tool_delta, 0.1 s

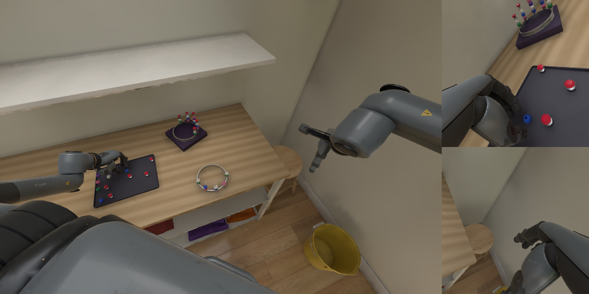R 306 428 309, 0 100 0, 61 0 79, 96, tips 17 -13 122, 29 106 123, 6 107 125, -18 107 121. L -459 672 415, -1 100 -1, -21 -1 -98, 23, tips 17 -27 123, 25 -66 124, 6 -66 125, -13 -40 67. Camera 1501, 0 78 63, 100 0 0

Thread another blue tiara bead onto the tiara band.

R500500500 L500500500500500500501t500501500i500500500m500500500r500500499
